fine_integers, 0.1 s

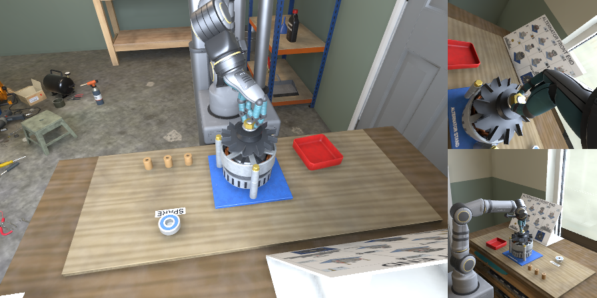R 456 -5 187, 1 0 -100, 83 56 1, 10, tips 11 24 104, 15 54 105, 6 38 52. Base. Camera 913 -127 527, -74 10 -67, 14 99 -1
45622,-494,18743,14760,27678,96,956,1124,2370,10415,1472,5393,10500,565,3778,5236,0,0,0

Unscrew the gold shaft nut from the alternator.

45757,-474,18828,14773,27681,34,887,1155,2267,10418,1273,5446,10496,566,3784,5232,6,-1,1
